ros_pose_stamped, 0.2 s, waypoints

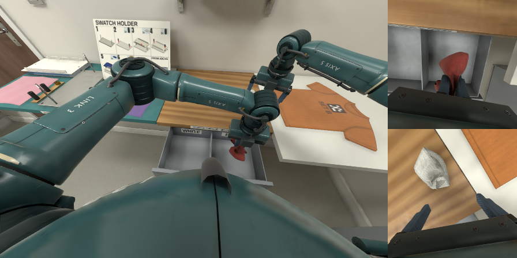R 573 -221 934, 14 -2 -99, -38 -92 -4, 110. L 375 -129 863, 9 -1 -100, -14 -99 0, 12. Base. Camera 104 9 1276, 62 8 -78, 12 -99 0
right_pose: {position: {x: 0.5732, y: -0.2212, z: 0.9337}, orientation: {x: -0.979, y: 0.194, z: -0.068, w: 0.005}}
right_gripper: {position: 0.1097}
left_pose: {position: {x: 0.3745, y: -0.1287, z: 0.8626}, orientation: {x: 0.996, y: -0.070, z: 0.047, w: 0.003}}
left_gripper: {position: 0.0122}
base: {forward: 0.0000, left: 0.0000, turn_left: 0.000}

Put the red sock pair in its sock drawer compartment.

right_pose: {position: {x: 0.6217, y: -0.2141, z: 0.9325}, orientation: {x: -0.991, y: 0.111, z: -0.080, w: 0.001}}
left_pose: {position: {x: 0.3740, y: -0.1298, z: 0.8158}, orientation: {x: 0.996, y: -0.070, z: 0.048, w: 0.005}}
left_gripper: {position: 0.0094}
base: {forward: 0.0002, left: 0.0000, turn_left: 0.000}
